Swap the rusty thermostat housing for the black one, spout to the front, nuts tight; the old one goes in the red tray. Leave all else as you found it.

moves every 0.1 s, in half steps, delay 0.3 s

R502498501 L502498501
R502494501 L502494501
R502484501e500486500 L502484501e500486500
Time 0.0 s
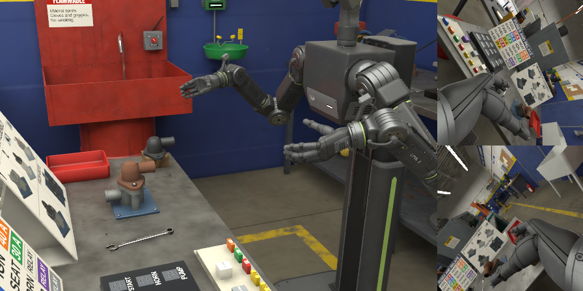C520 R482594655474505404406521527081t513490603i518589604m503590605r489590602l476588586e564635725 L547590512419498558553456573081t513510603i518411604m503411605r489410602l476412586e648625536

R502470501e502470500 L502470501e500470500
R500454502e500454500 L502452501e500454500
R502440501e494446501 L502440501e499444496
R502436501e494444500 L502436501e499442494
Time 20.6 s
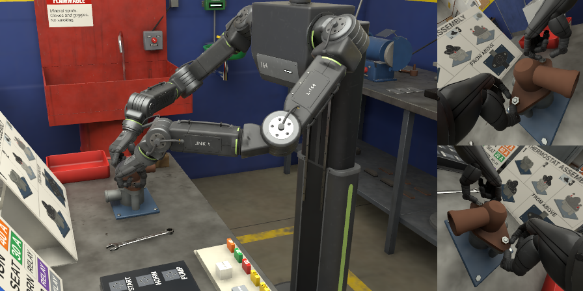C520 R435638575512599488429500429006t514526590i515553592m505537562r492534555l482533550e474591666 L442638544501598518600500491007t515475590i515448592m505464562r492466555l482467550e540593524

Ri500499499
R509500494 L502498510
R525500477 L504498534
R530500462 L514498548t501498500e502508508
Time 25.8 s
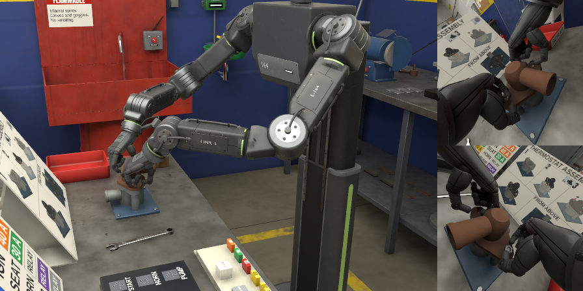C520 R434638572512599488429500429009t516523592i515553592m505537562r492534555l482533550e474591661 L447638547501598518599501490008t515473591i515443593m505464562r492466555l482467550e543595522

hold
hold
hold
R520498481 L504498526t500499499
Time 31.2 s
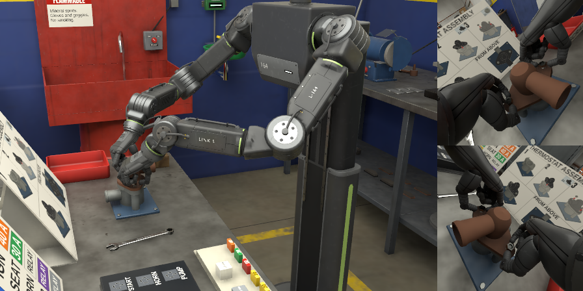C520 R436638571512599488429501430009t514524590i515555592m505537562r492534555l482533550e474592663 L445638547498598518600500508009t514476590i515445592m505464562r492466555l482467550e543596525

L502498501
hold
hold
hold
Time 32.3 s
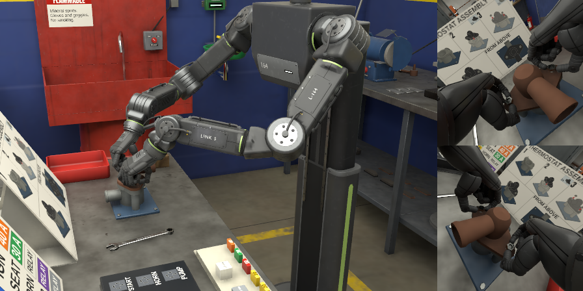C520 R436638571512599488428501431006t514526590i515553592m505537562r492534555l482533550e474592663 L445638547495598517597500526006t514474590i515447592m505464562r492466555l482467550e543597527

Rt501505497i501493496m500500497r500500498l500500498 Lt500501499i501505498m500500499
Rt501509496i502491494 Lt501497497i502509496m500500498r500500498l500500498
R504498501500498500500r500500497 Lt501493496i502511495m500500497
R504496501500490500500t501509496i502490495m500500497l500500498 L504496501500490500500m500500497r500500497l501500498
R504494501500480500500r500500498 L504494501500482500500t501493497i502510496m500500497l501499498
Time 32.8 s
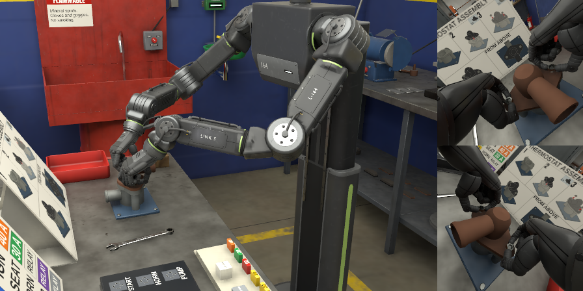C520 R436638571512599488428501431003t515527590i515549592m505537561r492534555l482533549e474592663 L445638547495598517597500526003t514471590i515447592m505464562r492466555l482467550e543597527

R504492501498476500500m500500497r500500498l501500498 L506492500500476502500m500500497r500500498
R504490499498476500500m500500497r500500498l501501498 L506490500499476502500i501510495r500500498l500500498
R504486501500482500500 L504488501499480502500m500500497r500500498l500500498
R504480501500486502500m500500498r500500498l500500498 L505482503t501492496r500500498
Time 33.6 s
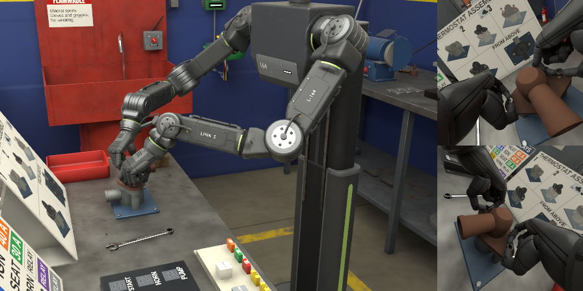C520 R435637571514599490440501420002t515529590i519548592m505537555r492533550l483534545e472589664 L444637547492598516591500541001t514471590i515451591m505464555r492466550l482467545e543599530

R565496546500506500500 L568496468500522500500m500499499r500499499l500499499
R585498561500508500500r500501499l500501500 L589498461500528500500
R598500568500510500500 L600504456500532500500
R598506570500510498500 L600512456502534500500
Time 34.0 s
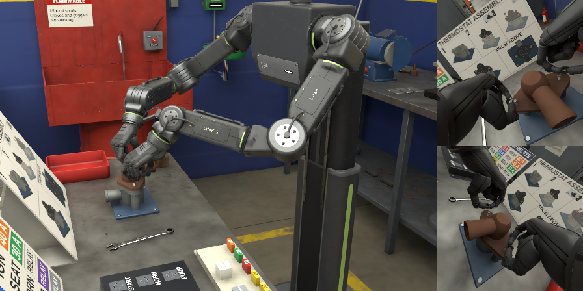C520 R438633573514599490441500420002t514528590i517548592m505538553r492534548l482534543e472588667 L448633546493598516592500540002t514471590i515451591m505463553r491466548l482466543e545598526

R588528564500510498500 L587536462502538500500
R576554555501510498500t503510495r499501499 L568560468502538500500r500499499
R553584538502510500500e542520529 L542584479500538500500
R530602521502510500500 L524596490500536498500
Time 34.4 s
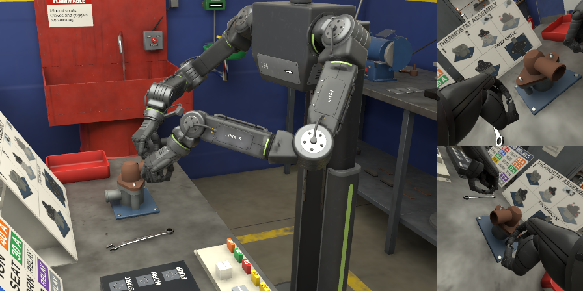C520 R453633584513599489436500423002t514528590i517548592m505538553r492535547l482535543e478589680 L463633539495598517597501524002t514471590i515451591m505462553r492465548l482465543e560598515

R513600509500508500500 L509592496500530500500
R507586504500506500500 L504580499500522500500
R505562503500504500500 L502558500500514500500
R504542501 L502540501
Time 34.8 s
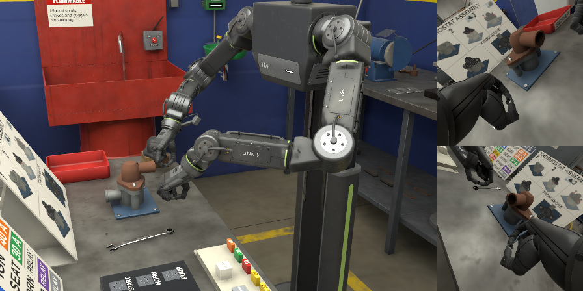C520 R463644591512599489432500427002t515528590i517548592m505538553r491536547l482535543e486591687 L472645535499598518600500502002t514471590i515451591m505462553r492465547l482465542e568597510

R502522501
L502510501
hold
hold
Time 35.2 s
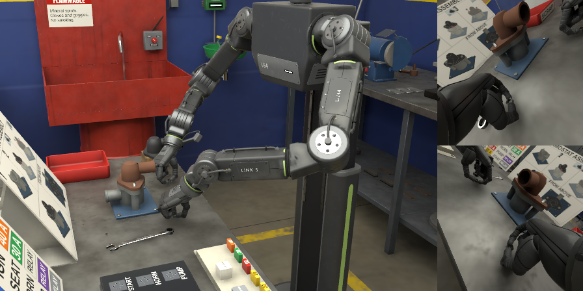C520 R463657591513598488430501429002t516528590i517548592m505538553r491536547l482535543e490596685 L472657535501598518600500491002t514471590i515451591m505462553r492465547l482465542e566598512

hold
Rt501505498i500494497 Lt501496498i501505498
Rt499500500i500499500 Lt500500501i500501500
Rt500499500i500501500 L502498500t500501500i500499500
Rt500499500i500502500 Lt500501500i500498500
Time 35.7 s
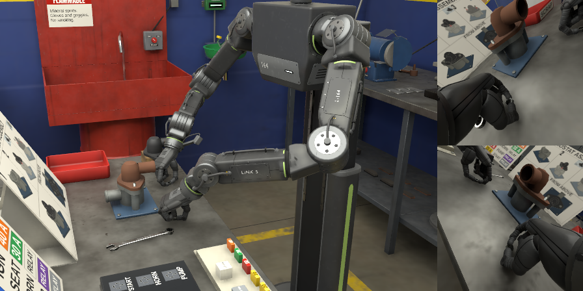C520 R463658591513599488430501429002t516528590i517548592m505538553r491536547l482535543e490596685 L472658535502598518600500491002t514471590i515451591m505462553r492465547l482465542e566598512

Rt501498500i500502500 Lt500502500i500498500
Rt500497500i500503499 Lt500503501i500497500
Rt499491501i499511499m500499504r500499503l500499502 Lt499507502i499493500m500501504r500500502l500501503
R502498500t498488500i498515499m500500505l501498503 Lt500508502i499492500m500502506r500501503
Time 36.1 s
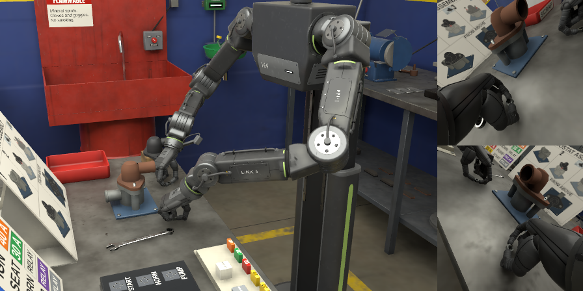C520 R463658591513599488430501429005t515526590i517550592m505538553r491536547l482535543e490596685 L472658535502598518600500491005t514473590i515449591m505462553r492465547l482465542e566598512

Rt498485503i497517501m500500505r500498506l500498504 L502500501t499508501i499496500m500502506r500501506l500502505
Rt498483508i497517507m500500505r500500504 Lt500506500m500500505r500501505l500501502
Rt498481512i498516513m500500504r500500502 Lm500499504r500500503
Rt496479511i499512512m500499504r500500502l500500501 Lt500503500r500500502l500500501
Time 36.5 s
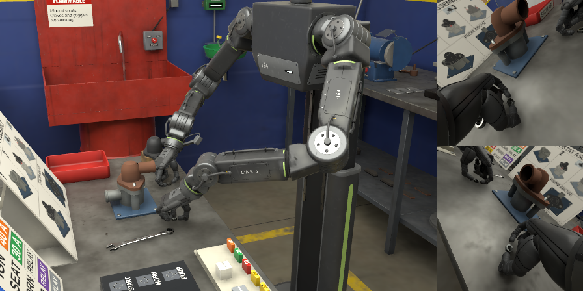C520 R463658591513599488430501429018t515518591i516560591m505537556r491535549l482534545e490596685 L472658535502598518600500491012t514477591i514443591m505463556r492465548l482466544e566598512

Rt498481506l501500501 Lt500501500m500500502r500500503l501500503
Rt500481501i500503502m500500501l501500501 Lt500498499i501503499r500500502
Rt500479497r500500502l501500501 Lt500493499i501506498m500500498r500500499l501500500
Rt500478496l500500501 Lt500490498i501509497m500500497l500500498
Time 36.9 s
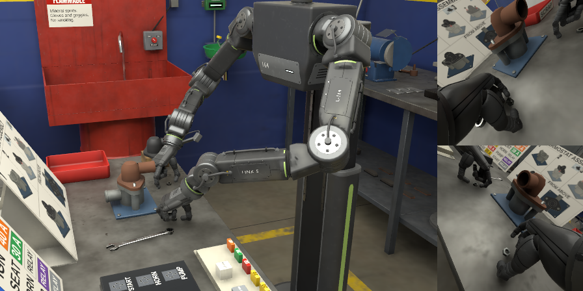C520 R463655591512599488430500429037t513509603i513580604m505537561r491534553l482533547e489595685 L472658535501598517600500491018t514483590i514442591m505463562r492466553l482467547e566598512

R509522510t499488497l500500502 L500496502t500490498i501508497r500500497
R506512507t498505501i500495501l500500501 L500490502t500502501i499495502m500500502r500500502l500500502
R503494503500498502500t499518503i500486503m500500498r500500498l500500499 L498488500m500500502r500500502l500501502
R505472503502492508500t499525504i500479504m500500497l501500498 L498486500498500500500t500506502i499492503l500500501
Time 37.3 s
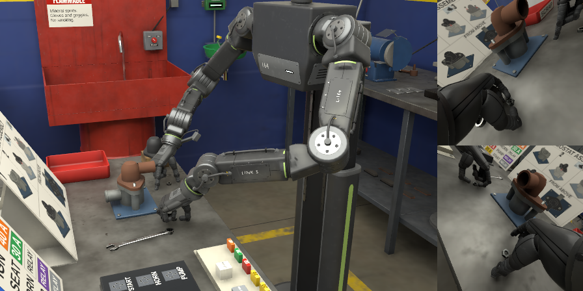C520 R463655591513599489430502429055t514494605i513585605m505537562r491534555l482533549e489595684 L472658535502598518600500491010t514477589i515447590m505463560r492466554l482467548e566598512

R505442503501482514500t499523503r500500497 L500486502496500501500t500502501m500500501l500500501
R504408501503474520500i500490500m500500497l501501498 L502486501494500501500i500499500
R506388499502468524500t500506500m500500497r500500498 L505484503492500502500
R505382495504466526500t499483498i499518497m500500504r500500503l500500503 L504484501492500502500
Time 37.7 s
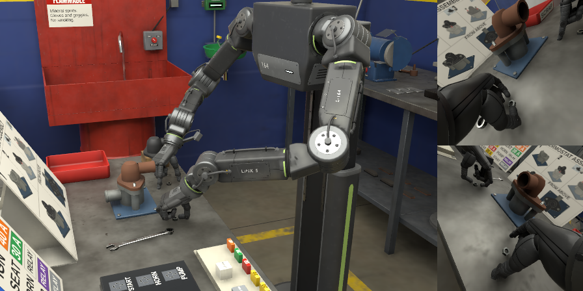C520 R463654591511599489431500428041t514502606i513574608m505537560r491534554l482533549e489595686 L472657535501598517600500491013t514479590i514443592m505463561r492466555l482467549e566598512

R497390488504464526500t499487499i499514499m500500504r500500503l500499503 L502484501492500500500
R488404476504464526500t499484498i499515498m500500504r500500502l500500501 L502486500492500500500
R478424460504464526500r500500501l500500501 L500486502492500500500
R467442444502466526500 L500484502492500502500
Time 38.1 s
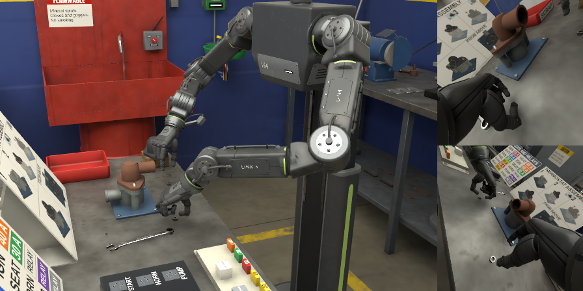C520 R463638591500600491444493418027t513512607i513567608m505537558r492534553l483533547e484589689 L472654535501599514600501491014t514479591i514442592m505464562r492466555l482467550e567598511

R457458428502466526500 L502484501492500502500
R448474416502466524500e454494423 L502484501492500502500
R440484408504466526500 L502484501492500500500
R436488403502464526500 L502484501492500500500
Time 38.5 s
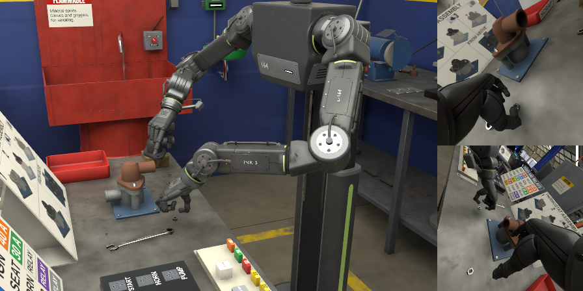C520 R459624585487599492464488408050t512497605i512582606m505537562r492534555l482533550e477584685 L472652535501600509600500491014t514479591i514442592m505464562r492466555l482467550e567598511

R440490408502468524500 L502486501492500500500
R449492420501472522500 L502490500492500500500
R465494443500480516500 L502494500
R482496468
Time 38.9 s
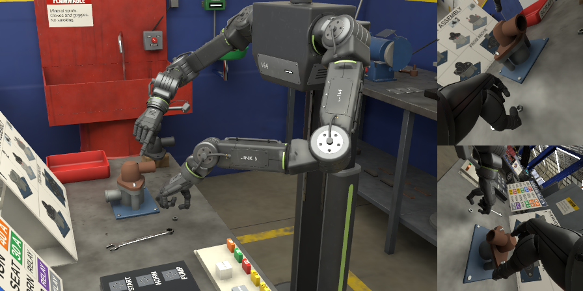C520 R449621571474596491485487402051t512496605i512582606m505537562r492534556l482533550e470583672 L472649535500600504600500491014t514479591i514442592m505464562r492466555l482467550e567598511

hold
hold
hold
hold
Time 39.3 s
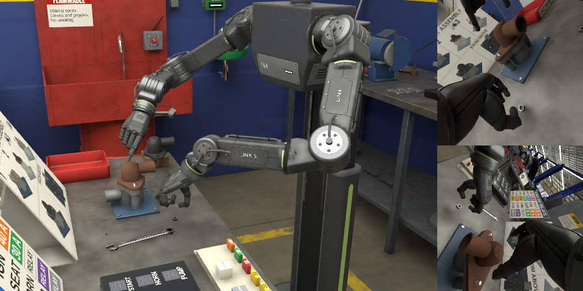C520 R441619559466593487500487401051t512496605i512582606m505537562r492534556l482533550e466581662 L472648534500600501600500491014t514479591i514442592m505464562r492466555l482467550e567597511

Rt500499500i501501500m500500504r500500501
Rt500497499i503503499m499503518r500498510l501498504
Rt501495499i504505499m498522537r498510534l501500521
Rt501494499i504505499m498544538r496533545l497520538
Rm499544524r497555534l492548533
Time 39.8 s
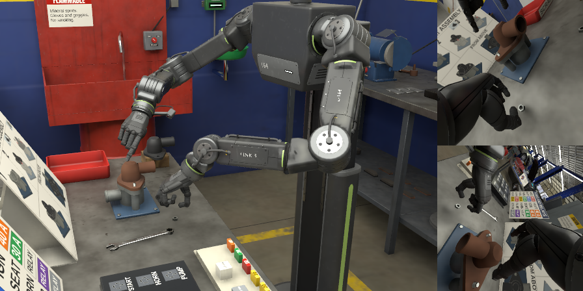C520 R441619559466593487500486401051t512496605i512583606m505537563r492534556l482533550e466582661 L472648535500600500600500491014t514479591i514442592m505464562r492466555l482467550e567597511

Ri502503499m500530507r499542515l493550516
Rm500515500r502522501l497533500
Rm500508499r501511498l501514495
Rl501506497
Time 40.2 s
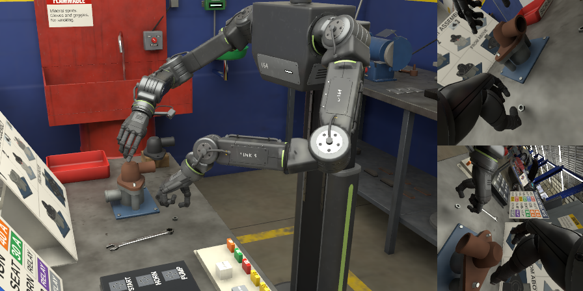C520 R441620559466593487500486401078t513490603i517588605m503573606r488562602l479550589e466582661 L472648535500600500600500491014t514479591i514442592m505464562r492466555l482467550e567597511

R500502502t499510502i500496501m500496500r500499499l501497501
R500510502i500495500r500494499
R502522501t500508501i500497500m500495500r500496500
R502534501i500501499m500495500r500496500l499501500
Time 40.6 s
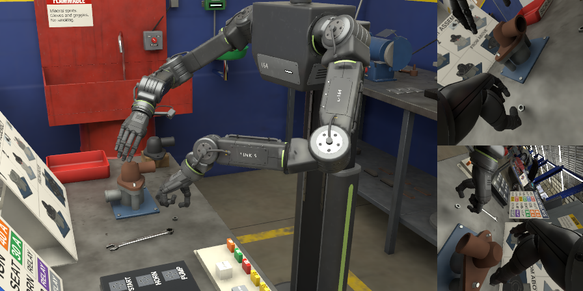C520 R441620559466593487500486401081t513490603i518587605m503588605r489588603l477584588e466582661 L472648535500600500600500491014t514479591i514442592m505464562r492466555l482467550e567597511

R502540501m500496500r500496500
R500544502i500503498
R502542501t500504501i500505499
R500538502t499500500i500507498m500499500
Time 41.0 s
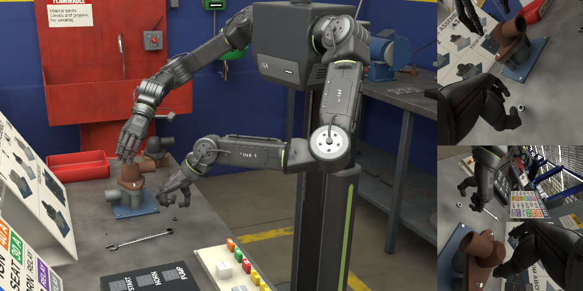C520 R441623559466593487500486401069t513499605i518580607m503583605r489583602l478578590e467583661 L472648535500600500600500491014t514479591i514442592m505464562r492466555l482467550e567597511

R502528501i500503499
R502516501i500500499
Rt500499500i500500499
Ri500502499
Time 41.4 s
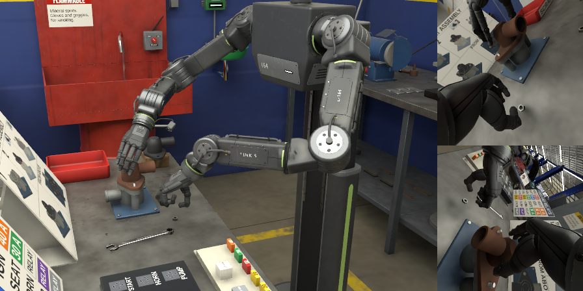C520 R441630559466593487500486401068t513501605i517583606m503580605r490579602l477580590e469585661 L472648535500600500600500491014t514479591i514442592m505464562r492466555l482467550e567597511

Ri500503498
Ri500506498
Ri500507498m500499500r500499500l500499500
Rt500504500i501503499m500495500r500495500l500496502
Ri501502499r500495500l500497501
Ri500501499m500495500r500495500l500494502
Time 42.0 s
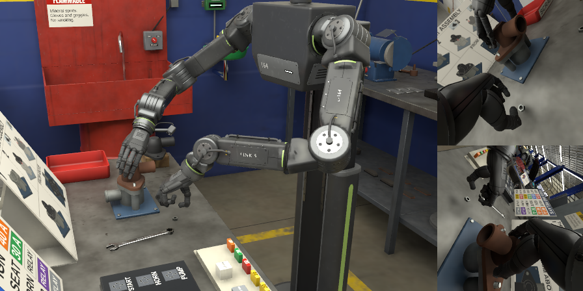C520 R441632559466593487500486401068t512499605i517579607m503579605r490579602l477580590e469586660 L472648535500600500600500491014t514479591i514442592m505464562r492466555l482467550e567597511

Rt500503500m500495500r500495500l500492501
Rt500503500m500495500r500495500
Rt500503500i500506498m500495500r500495500l500496500
Rt500503500i501508498m500495500r500495500l500496500
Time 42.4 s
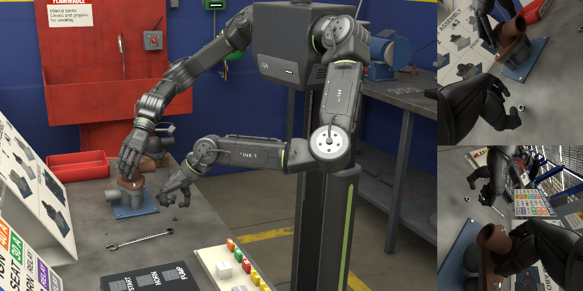C520 R441632559466593487500486401062t513503605i518580607m503574605r490574602l477576591e469586660 L472648535500600500600500491014t514479591i514442592m505464562r492466555l482467550e567597511

Rt500503500m500498500r500495500l500496500
Rt500503500m500500499r500495500l500496500
Rt500502500i500501500m500499500r500502500l500500501
Rt501516498i499492502m500494499r500507500l500509500
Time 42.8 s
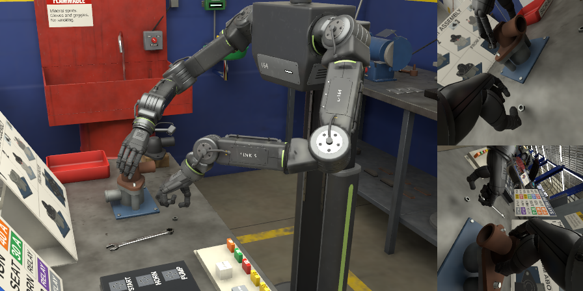C520 R441632559466593487500486401057t513506605i517582606m503569606r490568602l477568592e469586660 L472648534500600500600500491014t514479591i514442592m505464562r492466555l482467550e567597511

Rt502530494i499484503m500490498
Rt503536490i499480502m500488497
R502498500t502532491i500486501m500486496
R501494498t502533490i500488499m501480496r500497500l501496500
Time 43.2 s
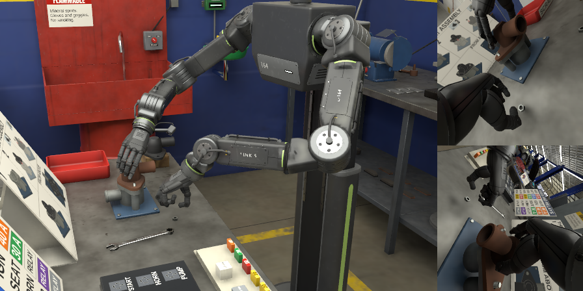C520 R441632559466593487500486401056t513508605i518585606m503569605r490568602l476568593e469586660 L472648535500600500600500491014t514479591i514442592m505464562r492466555l482467550e567597511

R503488495m501479495
R503476495
R503462497t502534489i499491499
R503444497
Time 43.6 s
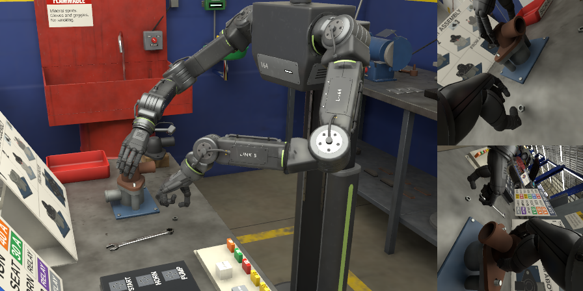C520 R441632560466593487500486401046t513513604i517572608m503571605r490572602l477573592e469586661 L472648535500600500600500491014t514479591i514442592m505464562r492466555l482467550e567597511

R502426500
R492410510499504502500
R481404532500510502500
R462422561500520500500
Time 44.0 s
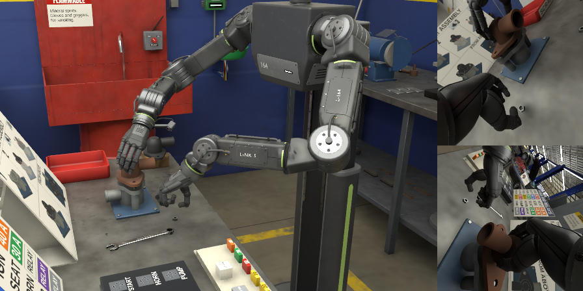C520 R441628559466593488500487401045t513513605i517571607m503570606r490569602l477570592e468585661 L472648535500600500600500491014t514479591i514442592m505464562r492466555l482467550e567597511

R444452588500530500500t500533489i500489500
R432480608500536500500
R426494615500538500500e511474578
R424496616500538500500e512470573
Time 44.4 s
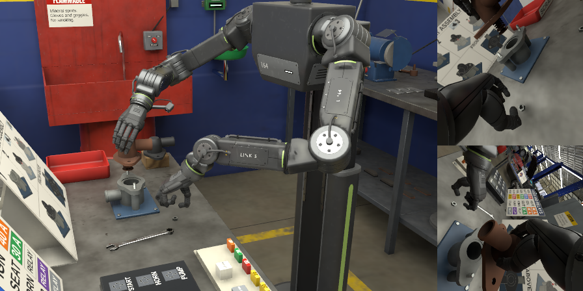C520 R438614563465593489495486401045t515514604i517572607m503570606r490569602l477570592e465579665 L472648534500600501600500491014t514479591i514442592m505464562r492466555l482467550e567597511

R423496614500538500500t499533490
R425496614500540500500
R425498614500540500500
R421500611500540502500
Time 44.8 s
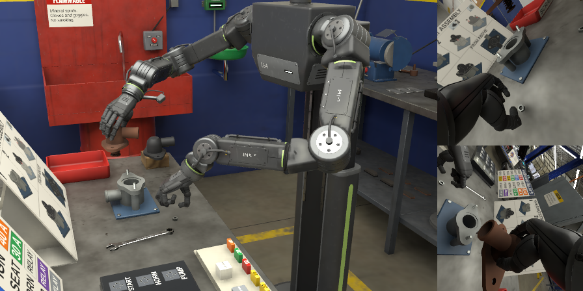C520 R426612582464593496474486404045t515514604i517572607m503570606r490569602l477570592e467575678 L472648535500600500600500491014t514479591i514442592m505464562r492466555l482467550e567598511

R414502602500540502500
R400510579500540502500t499533489
R388520555500540500500
R394536531500534500500
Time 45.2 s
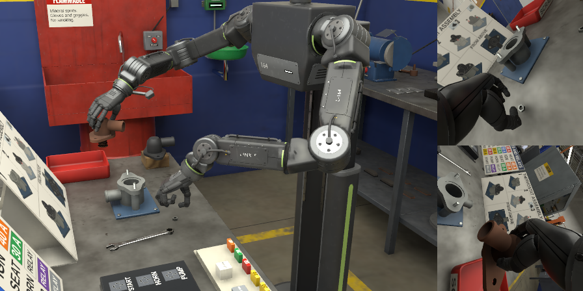C520 R412612601464593504453486413045t514513605i517572607m503570606r490569602l477570592e470571688 L472648535500600500600500491014t514479591i514442592m505464562r492466555l482467550e567597511

R414552518502528500500
R446558507
R476556504500508502500 L504498499
R496538501
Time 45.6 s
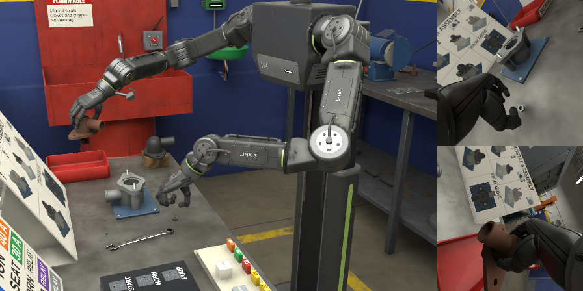C520 R394615613466593512435486425045t513514604i517572607m503571606r490569602l477570592e469572685 L472648535500600500600500491014t514479591i514442592m505464562r492466555l482467550e567597511

R504520499
R503504497500500502500
hold
hold
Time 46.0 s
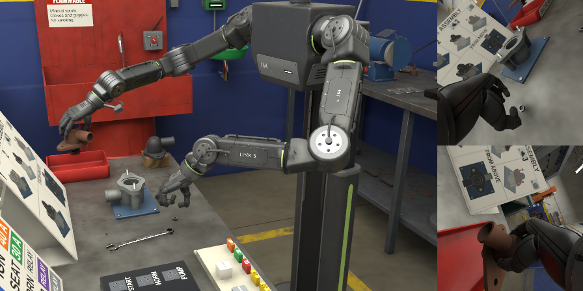C520 R387625614467593515430486430045t512514604i517572607m503571606r490569602l477570592e468576679 L472648535500600500600500491014t514479591i514442592m505464562r492466555l482467550e567597511

hold
hold
hold
hold
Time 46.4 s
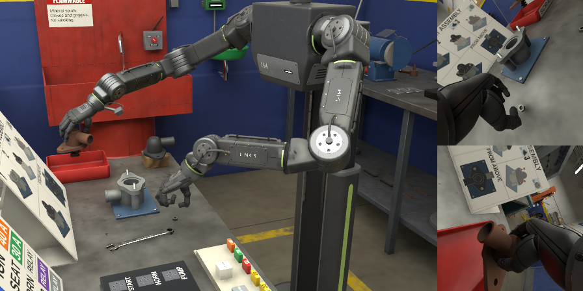C520 R387626614467593515430486430045t512514604i517572607m503571606r490569602l477570592e468577678 L472648534500600500600500491014t514479591i514442592m505464562r492466555l482467550e567597511

R506494499
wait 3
R504524501500500498500
R504550501499498496500
R507570502499498494500
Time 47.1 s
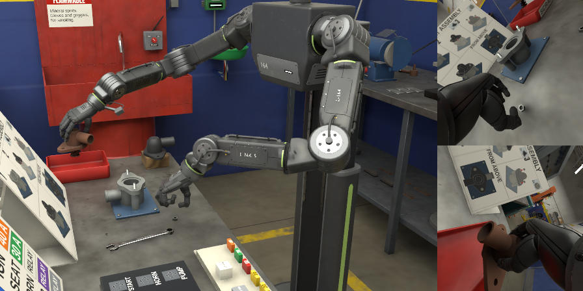C520 R387626614467593515430486430045t512514604i517572607m503571606r490569602l477570592e468577679 L472648535500600500600500491014t514479591i514442592m505464562r492466555l482467550e567597511

R507572502499498494500
R506558500
R506538500
hold
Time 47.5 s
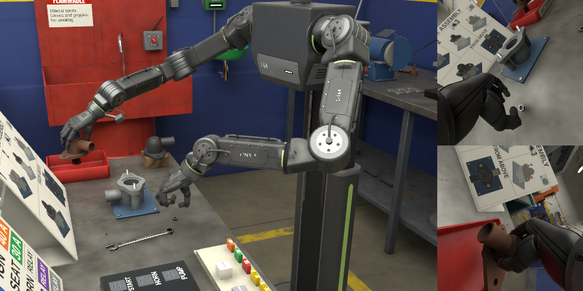C520 R388634614469594514430487430045t512514604i517572607m503571606r490569602l477570592e469579677 L472648534500600500600500491014t514479591i514442592m505464562r492466555l482467550e567597511

R504504501
hold
hold
Rt500525494i500492500m501484497
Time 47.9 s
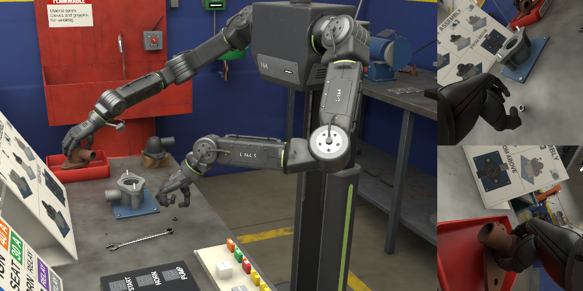C520 R388641614470594514430488430045t512514604i517572607m503571606r490569602l477570592e470582674 L472648535500600500600500491014t514479591i514442592m505464562r492466555l482467550e567597511

Rt500509499i500497500m501494499
R502498500t500499500i500501500m500501500r500501500
R502496500t500499500i500501500m500501500r500502500l500502500
R502486500t500499500i500502501m500501500r500503500l500503500e495488503
R502472501t500498500i500502501m500502500r500503500l501501500
R502452501t500494500i500506500m500505500r500506500l500504499
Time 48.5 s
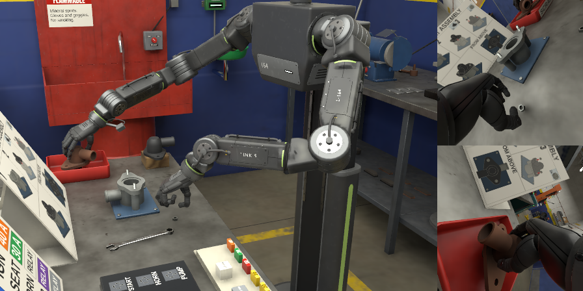C520 R388641614470594514430488430049t512512605i517573607m503573606r490569602l477570592e470582674 L472648534500600500600500491014t514479591i514442592m505464562r492466555l482467550e567597511

R506438500500498500500t500485499i500509498m500510500r500510500l500509497
R522426507500494500500t501487500i500510498m500507500
R545424514500488500500t501492500i501509498m501503500l499505498
R575446527500480502500i501506498
